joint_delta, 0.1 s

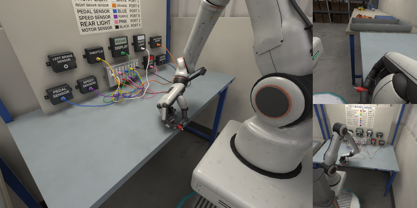R joints 27 27 125 15 80 -136, 350 -13 -1, -47 20 -86, 36 93 1, 0, tips 25 52 154, 26 79 156, 9 62 94, -14 58 84, -30 58 75. Torso joints 487. Base. Camera 89 422 422, 56 -64 -52, -76 -65 -2

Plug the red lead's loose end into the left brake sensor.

R496454516500502498501t501508496i501493496m500501496r499501497l500501497 B500500500
